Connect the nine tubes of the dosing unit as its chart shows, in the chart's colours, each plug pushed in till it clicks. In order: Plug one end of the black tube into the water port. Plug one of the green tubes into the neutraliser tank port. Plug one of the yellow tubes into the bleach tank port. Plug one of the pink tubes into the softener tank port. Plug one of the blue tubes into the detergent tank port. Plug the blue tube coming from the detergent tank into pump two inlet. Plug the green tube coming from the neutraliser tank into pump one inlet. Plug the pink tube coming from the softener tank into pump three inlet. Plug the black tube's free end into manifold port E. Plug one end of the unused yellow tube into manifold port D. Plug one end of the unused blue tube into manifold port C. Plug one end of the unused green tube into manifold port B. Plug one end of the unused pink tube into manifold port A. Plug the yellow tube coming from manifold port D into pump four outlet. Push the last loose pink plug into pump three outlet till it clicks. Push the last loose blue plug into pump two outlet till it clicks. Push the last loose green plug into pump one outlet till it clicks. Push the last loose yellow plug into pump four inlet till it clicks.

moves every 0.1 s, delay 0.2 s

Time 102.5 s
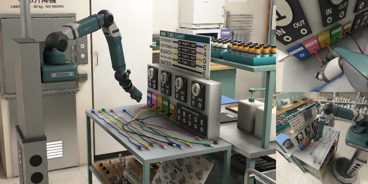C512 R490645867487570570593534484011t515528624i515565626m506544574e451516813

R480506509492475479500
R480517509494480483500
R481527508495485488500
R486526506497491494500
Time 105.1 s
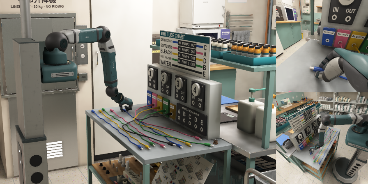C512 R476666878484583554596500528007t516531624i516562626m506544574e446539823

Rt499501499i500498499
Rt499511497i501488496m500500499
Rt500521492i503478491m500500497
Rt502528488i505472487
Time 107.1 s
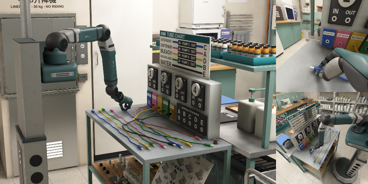C512 R476664878484583554596500528004t516533624i516559625m506545562e446535823

R505461490503509508500
R505465492505515515500t501514495i502486495
R504474496507521521500t502517494i503483493
R503483499509525524500t502516495i502485494
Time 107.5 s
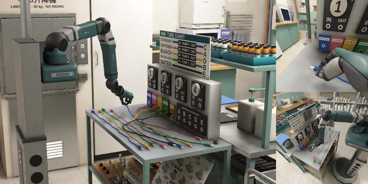C512 R478649874482579559598510515004t516533624i516559625m506545562e446521820

R502488500509527525500t502517494i502483493
R501490501508528525500t502520493i502481492
R501490501507529525500t502517494i503483494
R501490502507530524500t502515495i503485495
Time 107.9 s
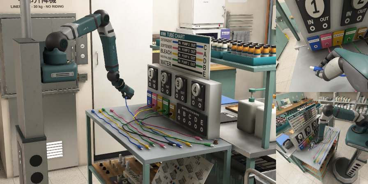C512 R479642875483564575588545482003t516534624i516558625m506545562e445514818

R501490502506531524500t502517494i503483494
R501490502505532523500t502515495i502485494
R502492503504531521500t503514496i502486495
R510501507503527517500t503512496i502487495
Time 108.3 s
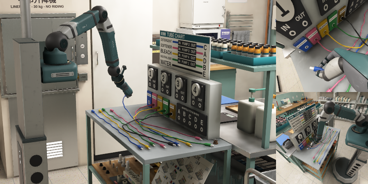C512 R479638876496554584558570458003t516534624i516559626m506545562e442509817

R519513511501522513500
R526524513499513508500t502513496
R530529514499506503500
R530529513499502500500t502514495i502486495
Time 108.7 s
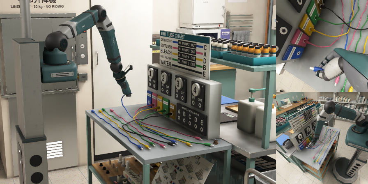C512 R485641879515553584523580445004t516533624i516559625m506545562e443514819

R529527512499500499500t503517494i503483494
R526521510t503520493i503481493
R522514509499500499500t503522492i504478491
R519509507t504525490i505475489
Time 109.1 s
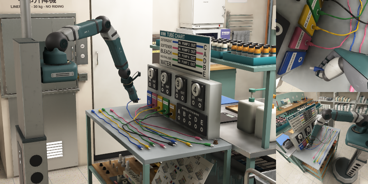C512 R497653885516555582521579443003t516534624i516559625m506545562e448530821

R516507506t503518494i503482493
R510504503t502512496i502487495
hold
hold
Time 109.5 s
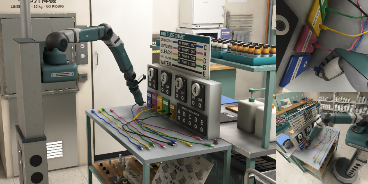C512 R504656889517555582521579442003t516534624i516559626m506545562e450537820

hold
R493497497
R486494494500499500500
R482491492500498500500
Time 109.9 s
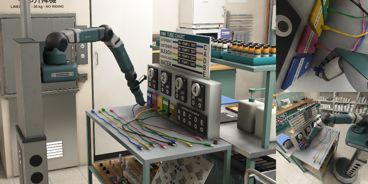C512 R504656888517555582521579442003t516534624i516559625m506545562e450536820

R481490491500497500500t503515495i503484494
R481491492499495498500t503518494i503482493
R481492492499491496500t503521492i504479491
R484493494499485492500t503524491i504477490
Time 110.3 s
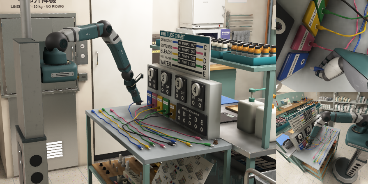C512 R497653885514555582524579443003t517534624i516559625m506545562e448528820

R487494496498479488500t503526489i504474488
R489495497497476486500t504524490i501475488
R490495497497474484500t504525490i503474488
R489495497497474482500t504524490i505476489
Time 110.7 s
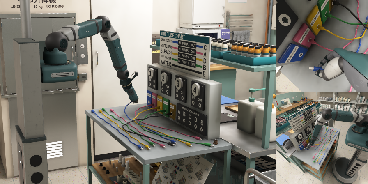C512 R490650882501556583547573450002t516535624i516559625m506545562e447523820

R489495497496474482500t502521492i504479491
R489494498495474482500t502523491i505477490
R489494498495475481500t500516494i503484494
R488494498495475480500t500512496i502488496
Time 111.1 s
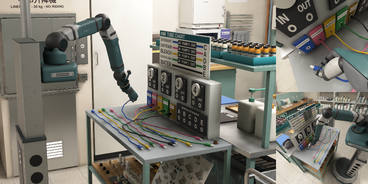C512 R486648881486562577578555471002t519534624i516558625m506545562e446521819

R487494499495476480500t499512496
R487494499494477480500
R488495499494477480500
R489499499494479481500
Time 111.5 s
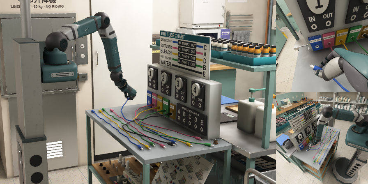C512 R481646880479572566596528500003t519534624i516559625m506545562e445519820

R489506499495482483500
R492517499497488488500
R496526500498494494500
R498530500499498498500
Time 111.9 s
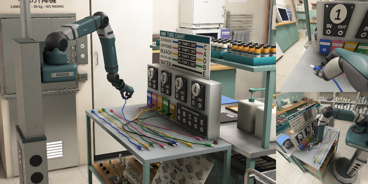C512 R476647878483582554597503526003t519534624i516559625m506545562e444521821

R499529500
R500522500
R500514499
R500509499t498512496i502487495
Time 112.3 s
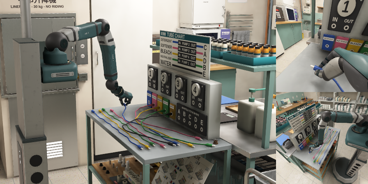C512 R476660878484583553596500529003t518534624i516559625m506545562e446532823

R501508499
R501508499
R500507499
R500507499
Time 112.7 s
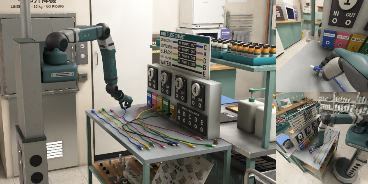C512 R476664878484583553596500529003t518534624i516559625m506545562e446536823

R500507498
hold
hold
R500501500t499516495i503485495
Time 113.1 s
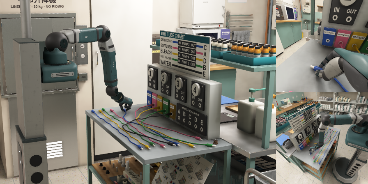C512 R476666878484583553596500529003t518534624i516558625m506545562e446538824

Rt498513496i502487496
Rt498510497i501491497
Rt499503499i500497499
R500500500t500499500i500501500
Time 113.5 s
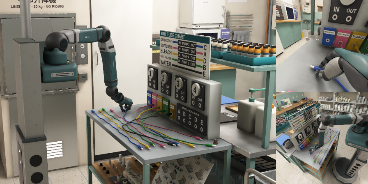C512 R476666878484583553596500529003t518533624i516558625m506545562e446538824

R500499500t500497500i499503500
R500498500t500495500i499505500
R500494499t499495500i500506500m500499505
R501490498t498496500i500505500m500499504
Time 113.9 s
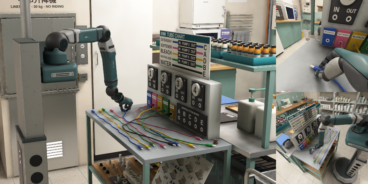C512 R476666878484583553596500529007t518531624i515561625m506545562e446538823

R503484492500501500500t498499500m500499507
R504481487500502500500i500501500m500500504
R504481485500503500500m500500502
R504484486m500500502
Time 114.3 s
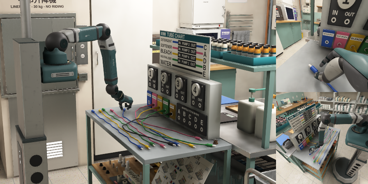C512 R477660875485583553596500527014t516527624i515567625m506544569e447532822

R502490492m500500502
Rm500500502
R500500500m500500502
Rm500500502
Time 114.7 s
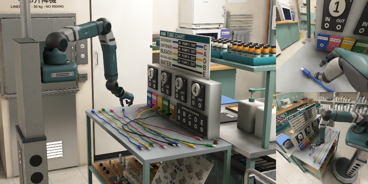C512 R478656871486583553597500525013t516527624i515567625m506544571e448527820

R500501500t500501500i500499500m500500503
R497505505502501501500t500506499i500494499m500500501
R495510510505501501500t500501500i500499500m500500501
R492514514507502501500
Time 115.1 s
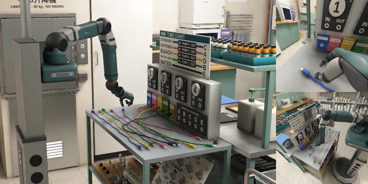C512 R478656871486583553597500525012t516528624i515566625m507543573e448528821

R491516516507501502500i500502500
R493517516
R496516514502499501500
R498512510501499500500
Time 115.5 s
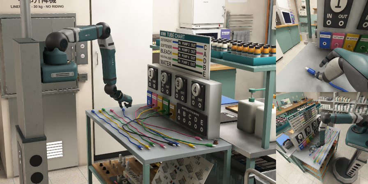C512 R475662878485578561597501523011t515528624i516565625m507543574e445537824

R498508506
R499505504
R499505504500499500500
Rt499500500
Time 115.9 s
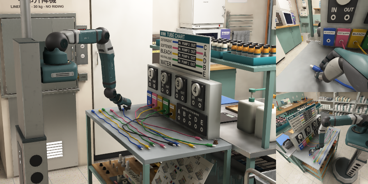C512 R474666882484577562597500525011t516528624i516565625m507543574e444542825

Rt498500500
Rt499504499i500498500
Rt499510498i501493498m500500498
Rt500516495i502486496m500500497
Rt501522492i503479492m500500497
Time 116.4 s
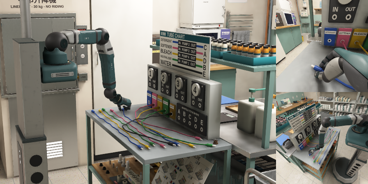C512 R474667882484577562597500525009t517530624i516564625m507543574e444542825

Rt501523491i503478491m500500497
Rm500500497
R499501499t501523491m500500497
R499500499i504479491m500500497
